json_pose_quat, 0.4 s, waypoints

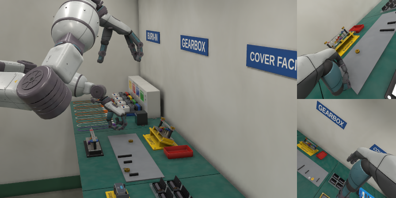R 630 -290 538, 0 0 -100, 100 0 0, 119, tips 21 -14 152, 30 130 154, 6 130 155. L 778 367 44, -2 -3 -100, -84 54 0, 0, tips 24 -42 133, 27 -72 136, 9 -54 83. Base. Camera 266 -1655 691, 32 92 -22, 94 -34 -2
{"right": {"position": [0.630, -0.290, 0.538], "rotation": [0.001, -0.707, -0.707, -0.001], "gripper": 0.119, "thumb": [0.021, -0.014, 0.152], "index": [0.030, 0.130, 0.154], "middle": [0.006, 0.130, 0.155]}, "left": {"position": [0.778, 0.367, 0.044], "rotation": [0.018, 0.481, -0.876, 0.009], "gripper": 0.000, "thumb": [0.024, -0.042, 0.133], "index": [0.027, -0.072, 0.136], "middle": [0.009, -0.054, 0.083]}, "base": [0.000, 0.000, 0.000]}

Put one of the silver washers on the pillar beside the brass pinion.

{"right": {"position": [0.630, -0.289, 0.538], "rotation": [0.000, -0.707, -0.707, -0.001]}, "left": {"position": [0.700, 0.350, 0.079], "rotation": [0.022, 0.485, -0.874, 0.011], "thumb": [0.024, -0.045, 0.132], "index": [0.027, -0.069, 0.134], "middle": [0.009, -0.054, 0.084]}}
